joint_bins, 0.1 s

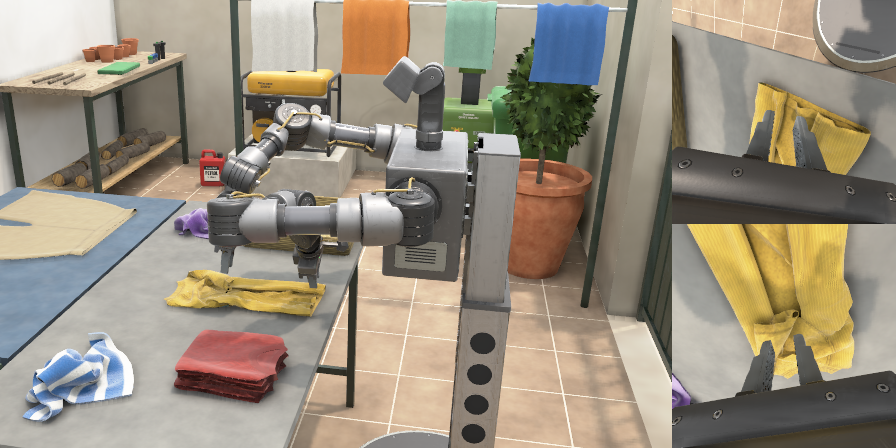R joints 103 -9 -116 74 -73 9 -7, 575 -8 91, 18 -14 -97, 1 99 -14, 24. L joints 89 14 -101 133 -57 -21 22, 333 -14 71, 0 -47 -89, 0 89 -47, 24. Torso joints 687. Base. Camera -21 1690 923, 16 -92 -37, -98 -18 1

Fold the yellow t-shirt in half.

128 133 130 130 129 130 126 56 135 131 129 132 124 136 132 55 128 128 128 128
